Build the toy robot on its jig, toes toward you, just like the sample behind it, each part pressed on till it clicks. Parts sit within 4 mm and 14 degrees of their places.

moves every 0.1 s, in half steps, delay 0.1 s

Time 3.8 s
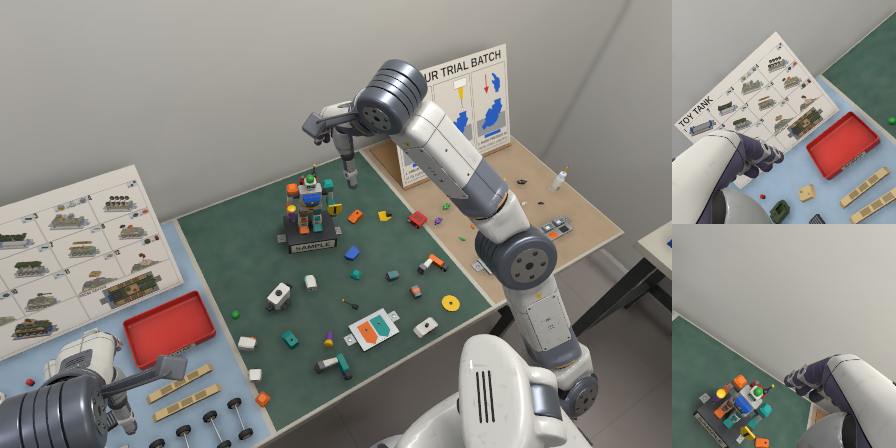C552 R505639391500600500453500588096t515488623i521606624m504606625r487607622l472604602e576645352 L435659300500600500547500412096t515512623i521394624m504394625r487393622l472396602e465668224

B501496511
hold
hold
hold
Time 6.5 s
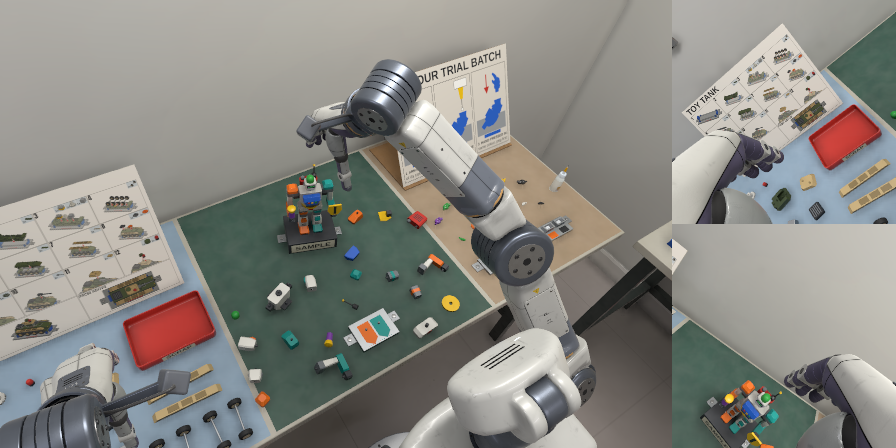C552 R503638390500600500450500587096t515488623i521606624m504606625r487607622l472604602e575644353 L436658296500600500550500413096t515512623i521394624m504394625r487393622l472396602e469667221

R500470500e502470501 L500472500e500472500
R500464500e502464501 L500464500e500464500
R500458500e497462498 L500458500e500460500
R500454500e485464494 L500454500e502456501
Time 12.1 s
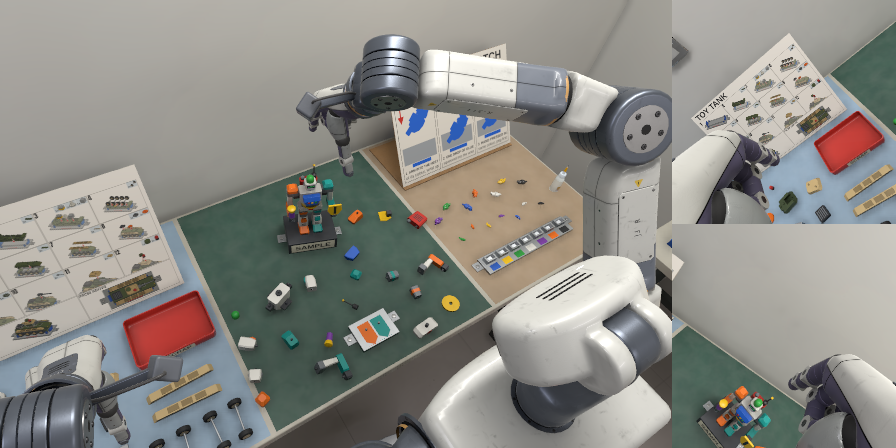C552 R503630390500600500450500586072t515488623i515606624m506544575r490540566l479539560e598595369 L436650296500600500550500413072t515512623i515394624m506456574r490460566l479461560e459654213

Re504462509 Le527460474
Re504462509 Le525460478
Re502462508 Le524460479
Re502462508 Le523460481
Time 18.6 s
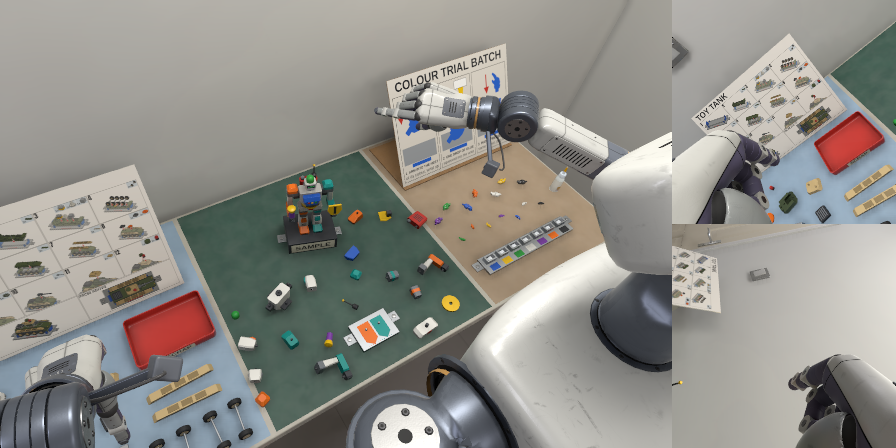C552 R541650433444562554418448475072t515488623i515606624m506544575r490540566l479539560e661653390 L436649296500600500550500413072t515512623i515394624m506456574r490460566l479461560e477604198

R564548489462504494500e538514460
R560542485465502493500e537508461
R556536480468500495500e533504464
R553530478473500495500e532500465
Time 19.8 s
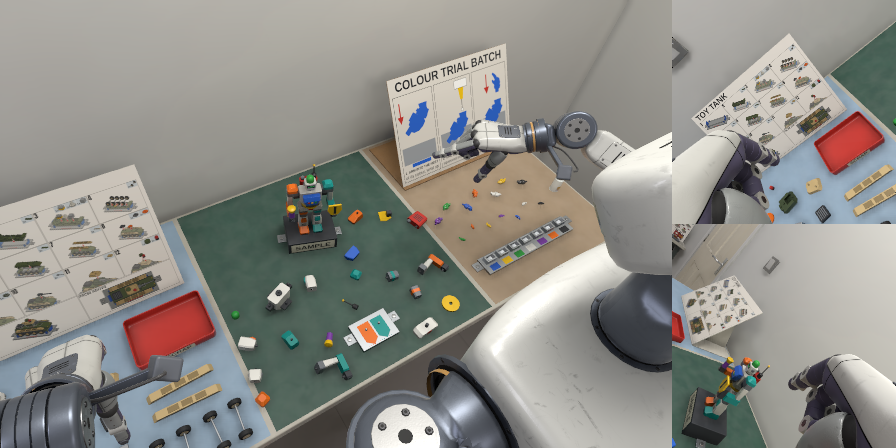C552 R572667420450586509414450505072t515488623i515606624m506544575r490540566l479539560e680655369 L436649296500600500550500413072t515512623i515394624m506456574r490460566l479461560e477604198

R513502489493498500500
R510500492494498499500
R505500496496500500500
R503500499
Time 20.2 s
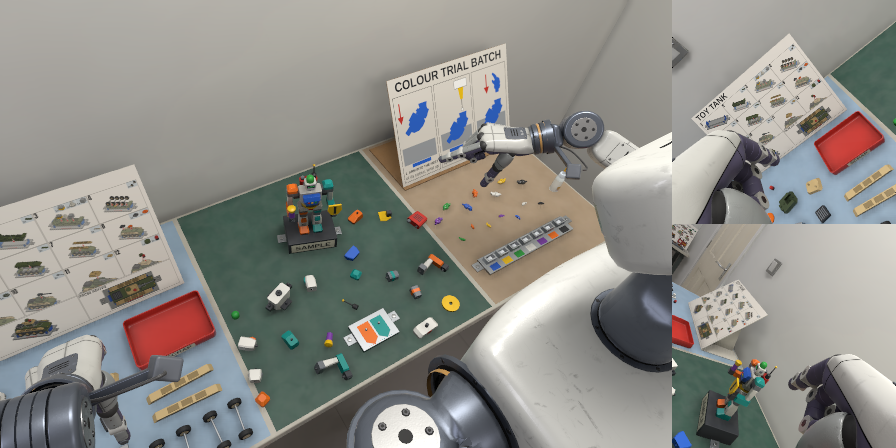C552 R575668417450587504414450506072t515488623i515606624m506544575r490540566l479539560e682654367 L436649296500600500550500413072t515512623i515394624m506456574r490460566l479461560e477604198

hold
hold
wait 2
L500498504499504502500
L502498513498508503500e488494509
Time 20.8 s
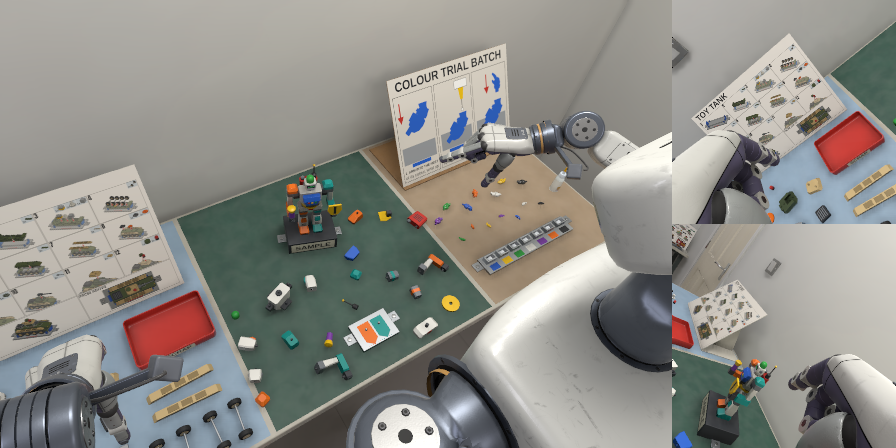C552 R575668417450587504414450507072t515488623i515606624m506544575r490540566l479539560e682654367 L436649296500600500550500413072t515512623i515394624m506456574r490460566l479461560e477604198

L501498522495512504500e479484516
L503498530495518504500e472486520
L507498539494524506500e464484530
L509498547494528506500e457486533
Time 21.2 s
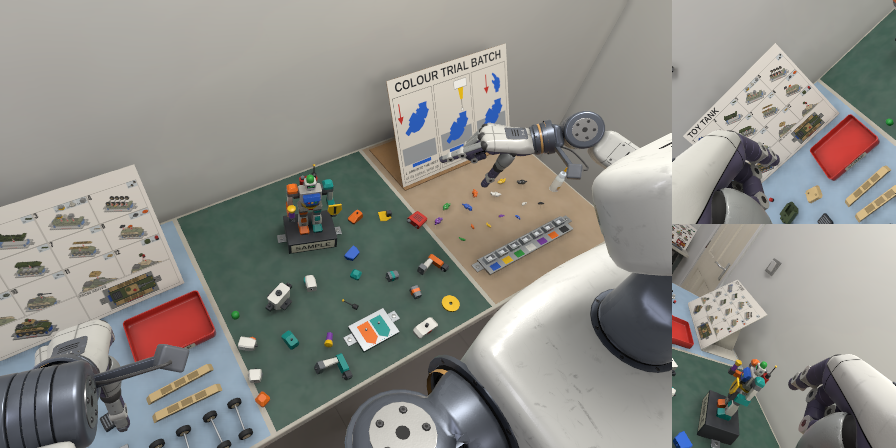C552 R575668417450587504414450507072t515488623i515606624m506544575r490540566l479539560e682654367 L436649301496600497540499408072t515512623i515394624m506456574r490460566l479461560e473602201

L514502555496532507500e453490540
L519504562497534505500e449492547
L527510569498538503500e445498554
L532512575501540503500e444508555
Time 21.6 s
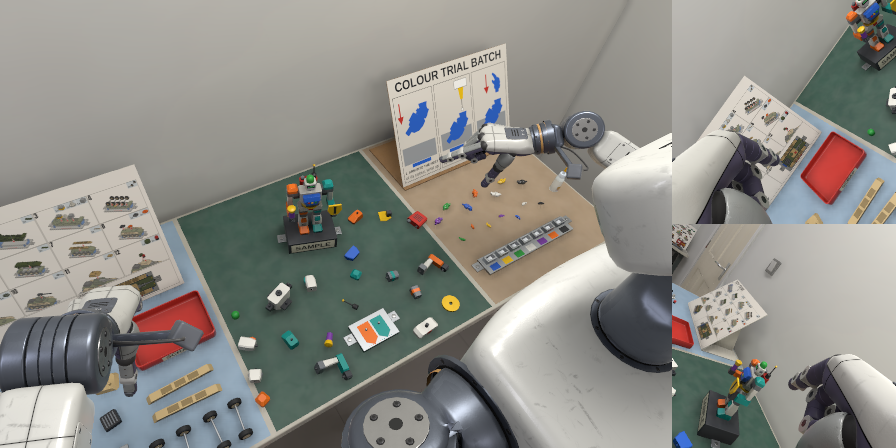C552 R575668417450587504414450507072t515488623i515606624m506544575r490540566l479539560e682654367 L440649313491599495517496401072t515512623i515394624m506456574r490460566l479461560e463600210

L537516575504540500500e447518559
L544520575506540497500e448532560
L549522571509540496500e455540557
L550522569513538494500e461550554
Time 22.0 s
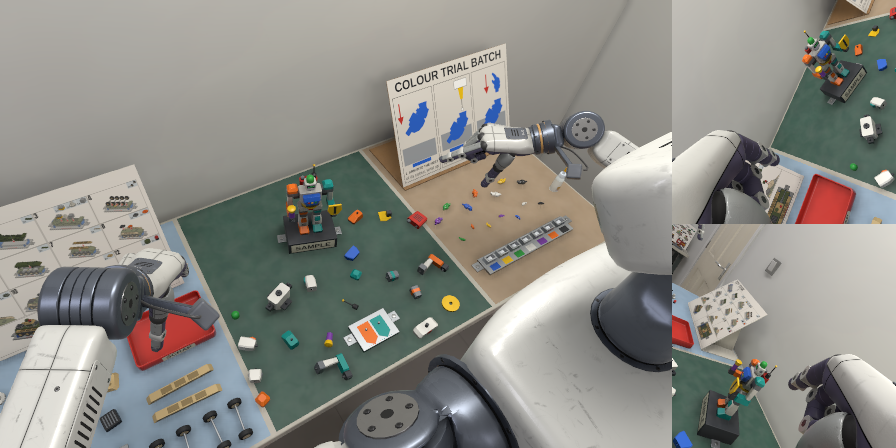C552 R575668417450587504414450507072t515488623i515606624m506544575r490540566l479539560e682654367 L448653330491600501486499401072t515512623i515394624m506456574r490460566l479461560e451604222

L550522564515536490500e468562546
L548522556519532488500e476568541
Re498504499 L545522550522526487500e485574533
L538520541523520485500e495578525
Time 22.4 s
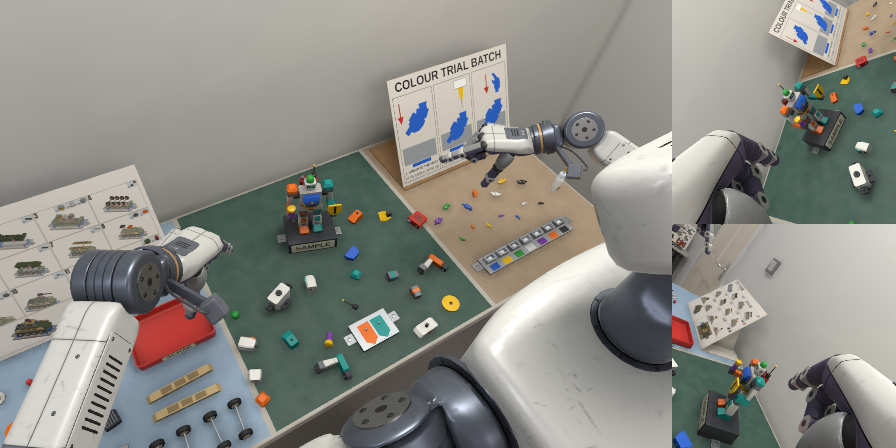C552 R575668417450587504414450507072t515488623i515606624m506544575r490540566l479539560e682654367 L459658343500599514462513408072t515512623i515394624m506456574r490460566l479461560e444617233

L527520532521514484500e503580518
L518518525521510484500e511578509
L510518518520506486500e518574501
L503518511519502488500e522568494
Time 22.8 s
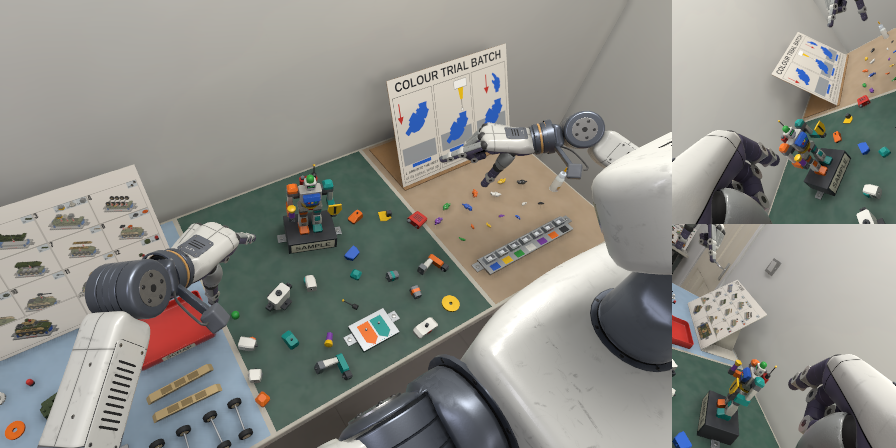C552 R575668417450587504414450507072t515488623i515606624m506544575r490540566l479539560e682654367 L465662350513595529456531416072t515512623i515394624m506456574r490460566l479461560e444634237

L497518505518498490500e526560487
L493516500515496490500e528554489
L490516497512496491500e527546490
L489516496510496494500e523536488
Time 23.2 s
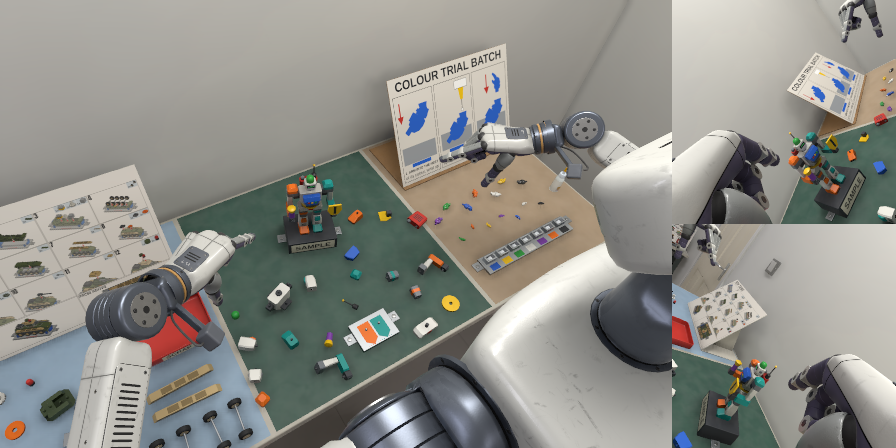C552 R575668417450587504414450507072t515488623i515606624m506544575r490540566l479539560e682654367 L464665352519589540460545420072t515512623i515394624m506456574r490460566l479461560e450647235

L491512495506496497500e519526488
L493508496504496498500
L495506497504496498500
hold
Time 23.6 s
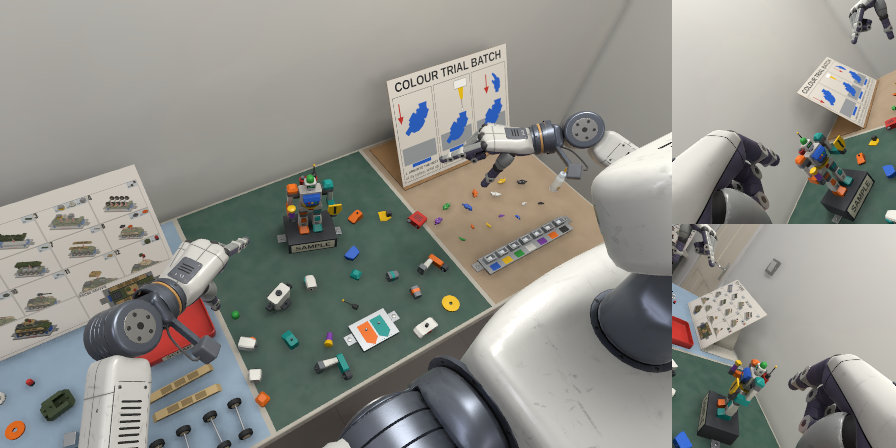C552 R575668417450587504414450507072t515488623i515606624m506544575r490540566l479539560e682655367 L463667351521587545464550421072t515512623i515394624m506456574r490460566l479461560e454653233

L500500500500500500500
hold
L500500500
Rt500502501i500498501
R494506503499502497500t500512501i500489501 L504508498503500499500
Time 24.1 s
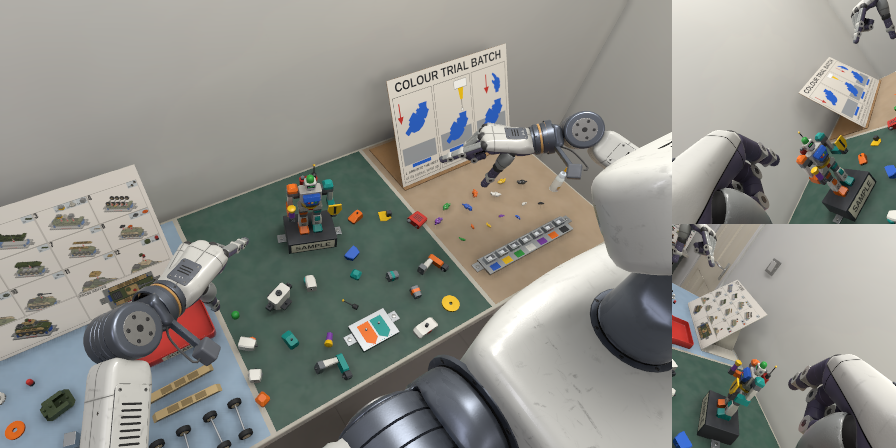C552 R575668417450587504414450507072t515488623i515606624m506544575r490540566l479539560e682655367 L462668351521587545464550421072t515512623i515394624m506456574r490460566l479461560e454654232

R484514507499508495500i500488501 L510516494504500498500
R472526511501512491500t500513501i500487500 L519530491506500497500
R462536517500516488500i500488500 L526542487509500496500
R451548524497520485500t500506498i500486500 L533558483510500494500
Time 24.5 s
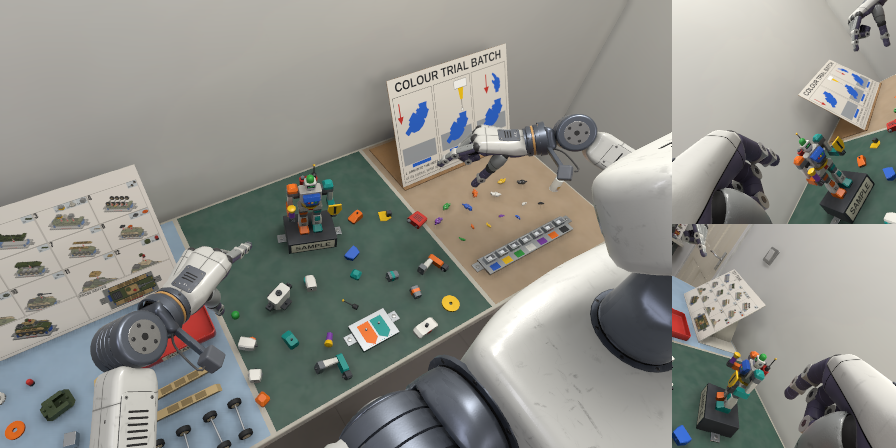C552 R572671419454589506412453511052t515501626i515592625m506544575r490540566l479539560e681654370 L465671350522585548465553423072t515512623i515394624m506456574r490460566l479461560e458658231

R439560529497524482500t500509499i500494500 L542570481510500494500
R430568533495526481500t500511500i500495500 L547576479512500495500
R425572537494526483500t500506500i500492499m500500499 L548578477513500494500e584552475
R422576538494526483500t500499500i500499500 L546574476513500494500e582544479
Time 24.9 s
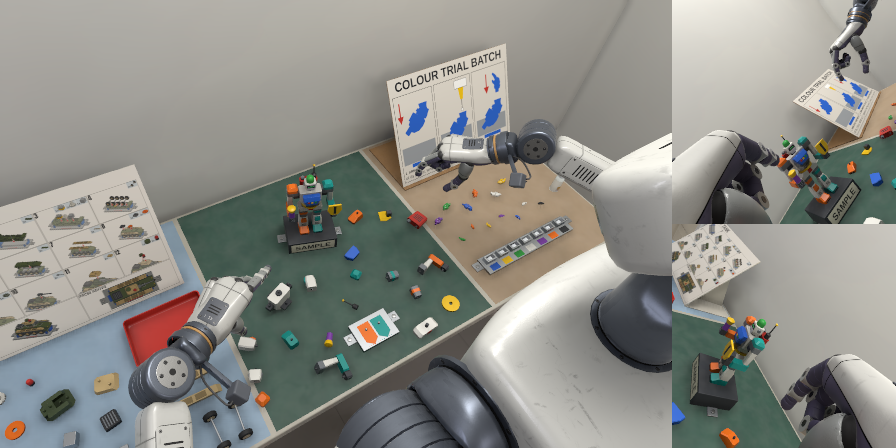C552 R560683425467594509410465527037t515511624i515581625m506544575r490540566l479539560e669661378 L473685346525580555467560427072t515512623i515394624m506456574r490460566l479461560e472670226

R423576536495526481500t500507500i500493500 L542566481512500495500
R425578537494526483500t501522497i502481497m500500497r500500497l500500498 L535556484509500496500
R425578537492526482500t500501500i500501500m500500501r500501500l501500500 L527546486508500495500
R428580536491526483500t500495501i499509501r500500501l500500501 L521534489506500497500
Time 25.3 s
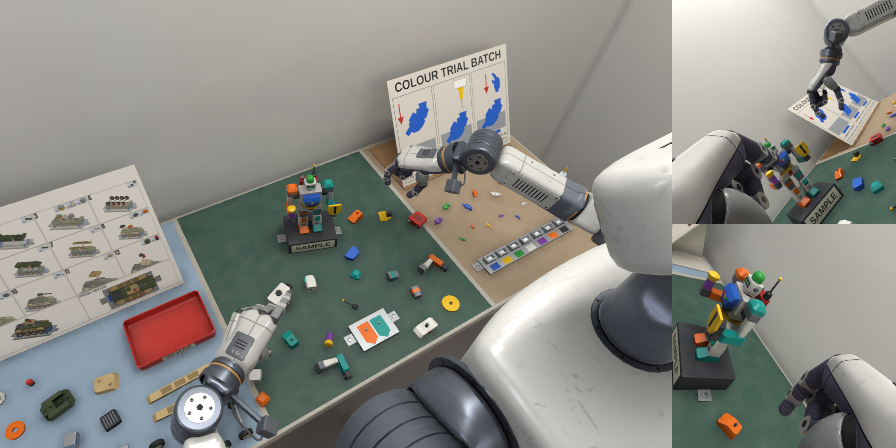C552 R544700433481598509413479545022t515520624i516570625m506544573r490540565l478539559e647673382 L483699342527574562470568433072t515512623i515394624m506456574r490460566l479461560e489678222

R429580534491526483500t499489501m500500502 L513524494505500499500
R439576529490522485500t500496500 L506514497
R448570525491520488500i500501500
R464564518492516490500
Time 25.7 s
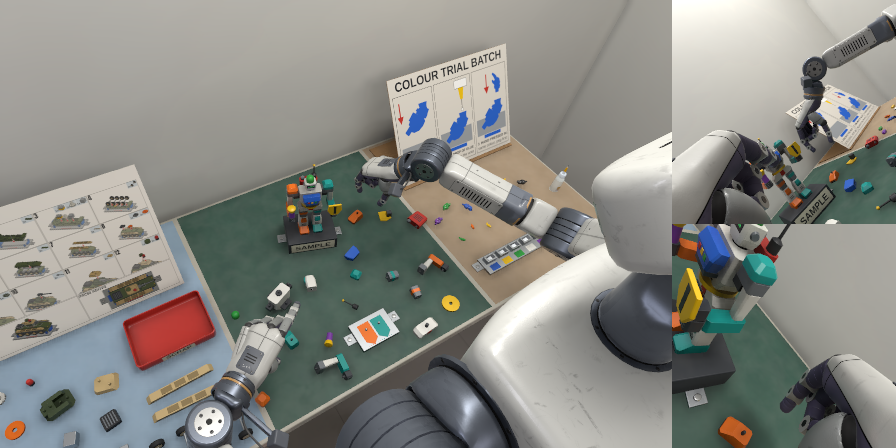C552 R530716440494600504421493561031t515515624i515578626m506544574r490540566l478539560e624679384 L486704341529571565471571436072t515512623i515394624m506456574r490460566l479461560e496681222

R478556510495512492500
R491544504
R497532501
R501520498
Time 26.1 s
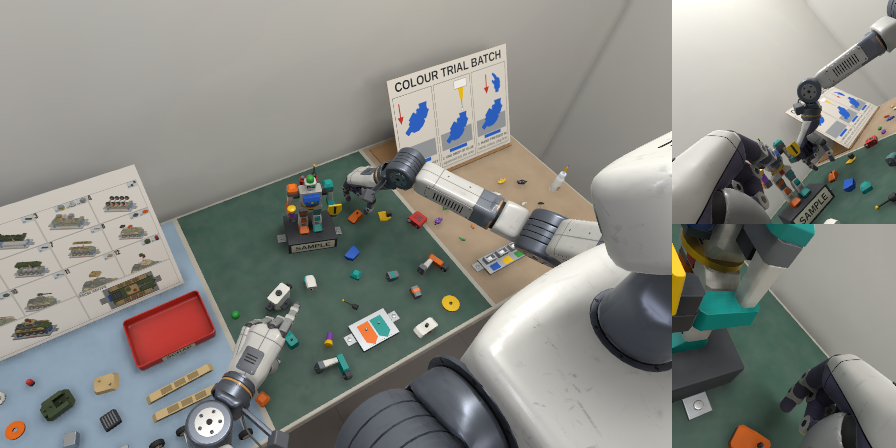C552 R524728443500600500427500568031t515515624i515579626m506544574r490540566l478539560e613679383 L486705341529571564471570435072t515512623i515394624m506456574r490460566l479461560e496681222

hold
hold
hold
R502520504498504499500t500503500i500497500
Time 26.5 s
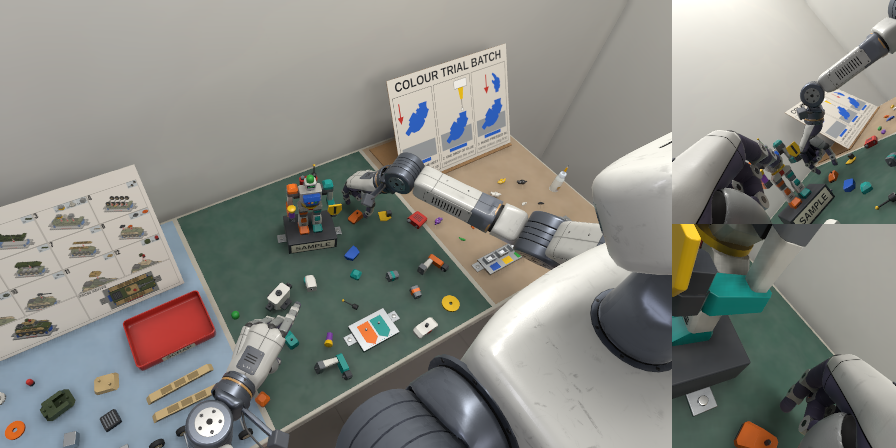C552 R524730443500600501427499568031t515515624i515579626m506544574r490540566l478539560e613680382 L486704341529571564471570435072t515512623i515394624m506456574r490460566l479461560e496681222

R504538505t500505500i500495500
R502540504t500505500i500495500
R502530501t500504500i500494500
R500518500t500504500i500494500
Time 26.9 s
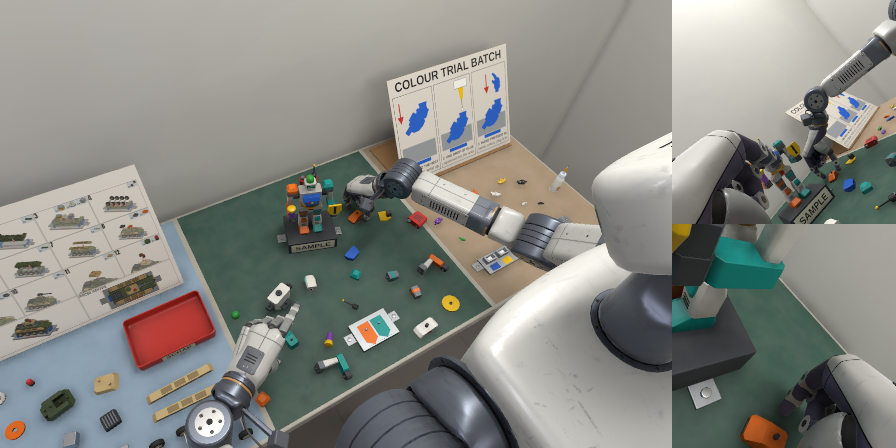C552 R525736444500600500428500569025t515519624i515575626m506544574r490540566l478539560e611681381 L486704341529571564471570435072t515512623i515394624m506456574r490460566l479461560e496681222

R500510500t500504500i500494500 L501500498
Rt500504500i500494500
Rt500504500i500493500
Rt499504500i500492499
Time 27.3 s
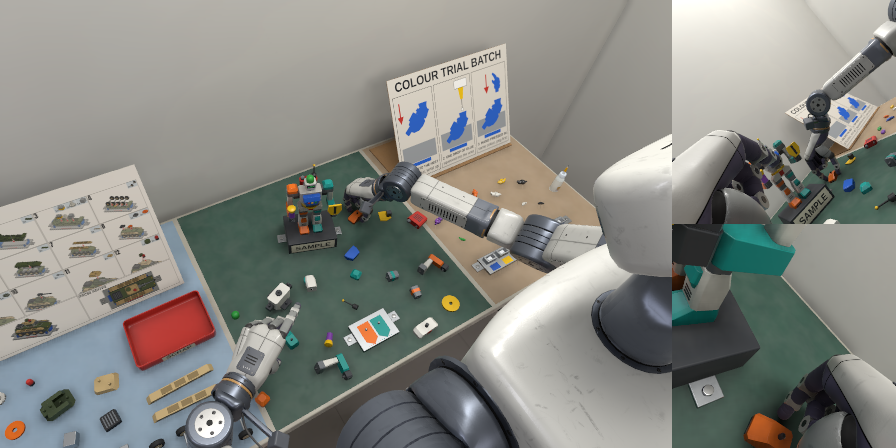C552 R525738444499600501428499569019t515524624i515571626m506544574r490540566l478539560e610681381 L486704340529571564471571436072t515512623i515394624m506456574r490460566l479461560e496681222

Rt500504500i501491499
R505510496t500504500i501491499
Rt500504500i501492499
Rt500504500i501492499
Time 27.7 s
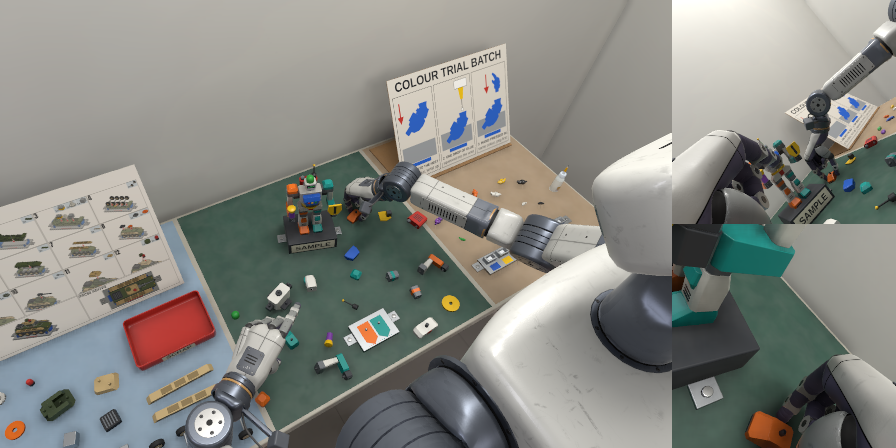C552 R524738444499600501428499569012t515528624i515567626m506544574r490540566l478539560e610681381 L486704340529571564471571435072t515512623i515394624m506456574r490460566l479461560e496681222

Rt499500500i501494499
Rt501512496i502483495m500500499r500501498l501500499
Rt503525490i505470488m500500497r500500497l501500497
R504508498t504535484i507462481r500500497
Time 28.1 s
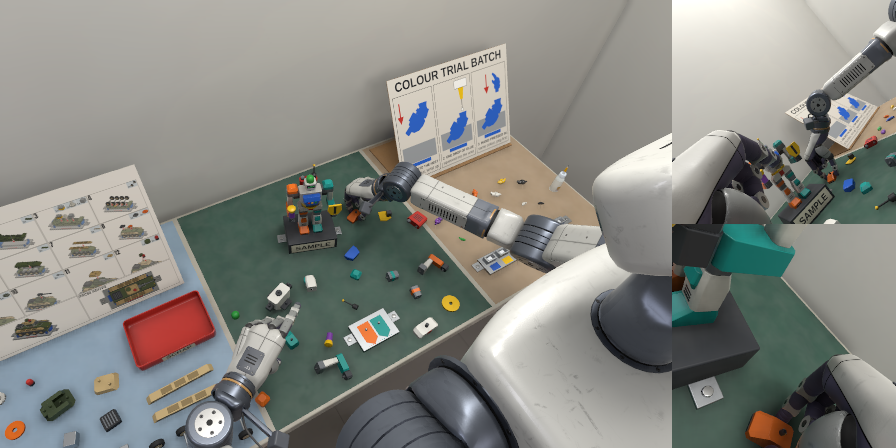C552 R524738444499600501428499569009t515531624i515564626m506544574r490540565l479539559e611681381 L486704340529571564471571435072t515512623i515394624m506456574r490460566l479461560e496681222

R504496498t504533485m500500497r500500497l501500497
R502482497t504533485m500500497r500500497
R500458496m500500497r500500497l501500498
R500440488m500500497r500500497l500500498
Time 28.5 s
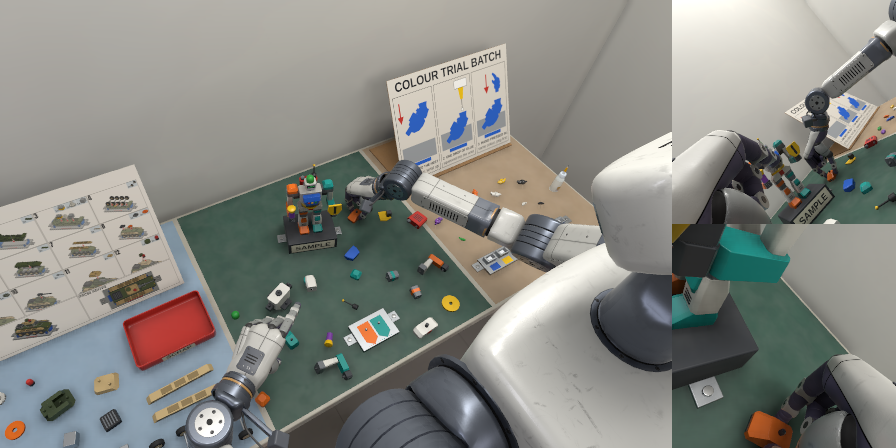C552 R525735443500600500428500569007t515532624i516563626m506544570r490540562l479540556e611681381 L486705341529571564471570435072t515512623i515394624m506456574r490460566l479461560e496681222

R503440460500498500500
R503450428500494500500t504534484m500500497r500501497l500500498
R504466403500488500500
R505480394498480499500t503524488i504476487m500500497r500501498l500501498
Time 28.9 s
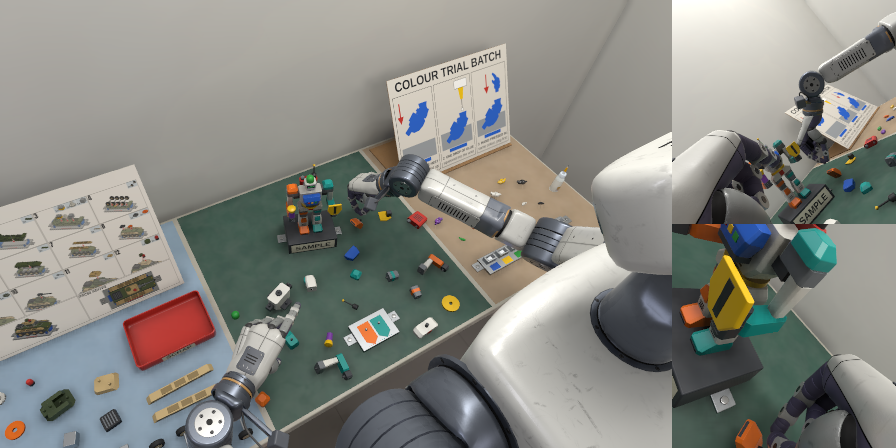C552 R525724435500600501427499568000t516541621i518551622m506544567r490540559l479540554e617682380 L486704340529571564471570435072t515512623i515394624m506456574r490460566l479461560e496681222

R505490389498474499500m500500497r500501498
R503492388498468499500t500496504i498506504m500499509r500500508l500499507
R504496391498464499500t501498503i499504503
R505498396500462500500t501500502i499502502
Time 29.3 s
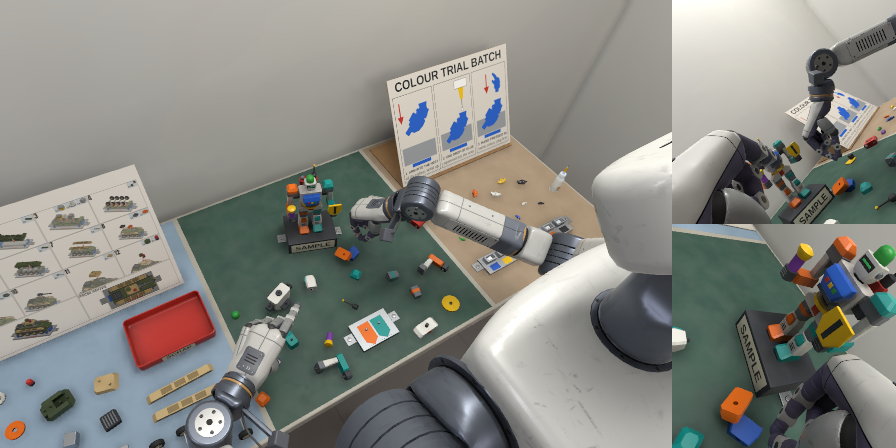C552 R526721409500600501414500551000t514540623i517552624m506543569r491540561l479539556e625686375 L486704340529571564471571435072t515512623i515394624m506456574r490460566l479461560e496681222

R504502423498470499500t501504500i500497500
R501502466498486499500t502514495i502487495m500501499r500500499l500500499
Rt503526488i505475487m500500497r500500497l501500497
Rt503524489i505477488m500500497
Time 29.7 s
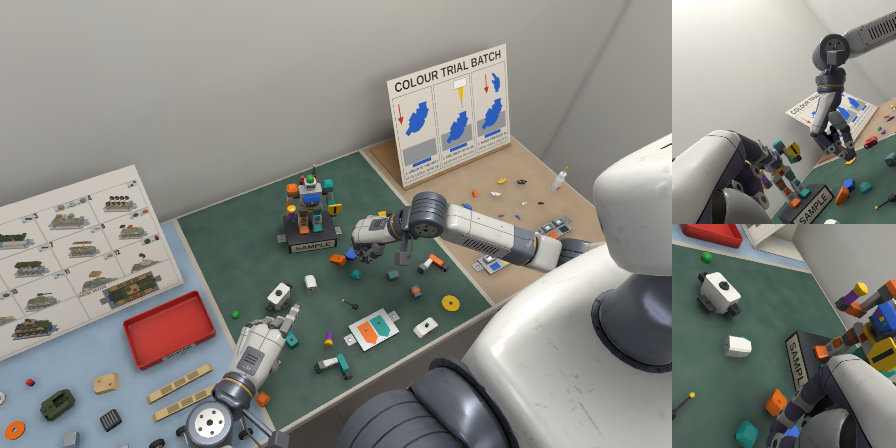C552 R527721396500600501407500536000t515542624i517552625m506543573r490541565l478539559e629687373 L486704340529571564471571436072t515512623i515394624m506456574r490460566l479461560e496681222

R500496500500500500500t503518492i504482492
R500484500t502502497i501498497m500500501r500500501l500500501
R498474503504502500500t501481500i499519501m500500502r500500502
R495472513510508499500t500471501i499529501m500500503l500500502
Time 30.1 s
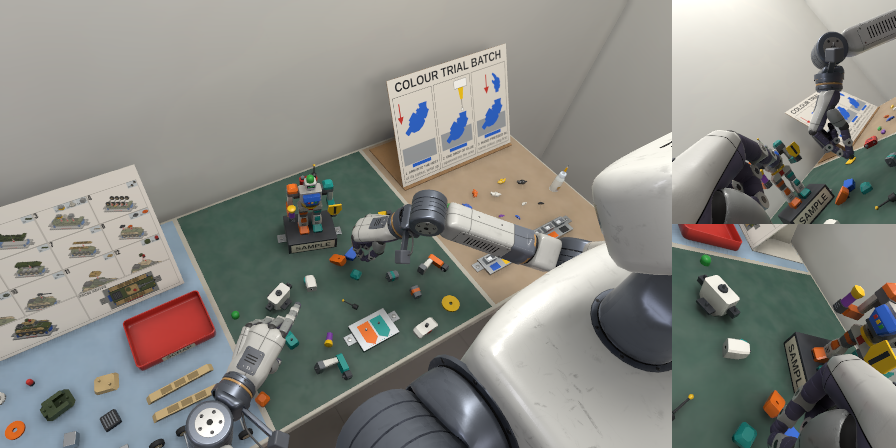C552 R527719396500600501407500536000t515541623i517552624m506543572r491540563l479539557e629686373 L486704340529571564471571435072t515512623i515394624m506456574r490460566l479461560e496681222

R488484523517514499500r500500502
R484508535525520496500t500486500i499514500l500500501
R481528540529522494500t500496500i499503500l500500501
R479538543531524495500
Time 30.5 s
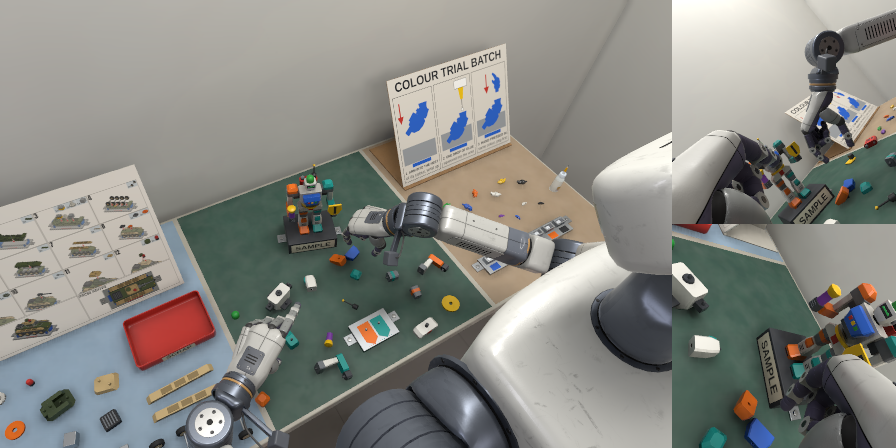C552 R525718403503599515411496546032t515515624i515580626m506543574r491540565l479539559e626687373 L486704340529571564471570435072t515512623i515394624m506456574r490460566l479461560e496681222

R481544540529522494500i500499500
R487546530522518494500
R492544518516512496500t500501500
R496536507i500499500
